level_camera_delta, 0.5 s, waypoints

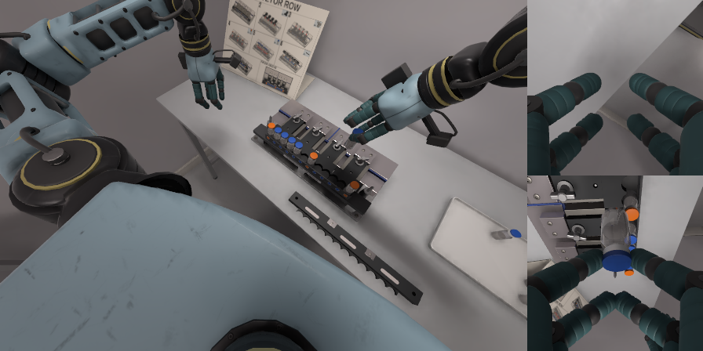R 195 290 261, -32 89 32, -71 0 -70, 15, tips 18 -14 130, 19 17 131, -19 6 127, -19 -6 127. L -142 356 414, 0 100 0, -7 0 -100, 20, tips 19 18 131, 19 -18 131, -19 -18 131, -19 18 131. Base. Camera 550, 0 90 44, 100 0 0

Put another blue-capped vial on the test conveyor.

R420543543501495501485t500511496i500480491m500493497r500507497 L500500500500500500499i500500501m500500500r500500500 B500500500
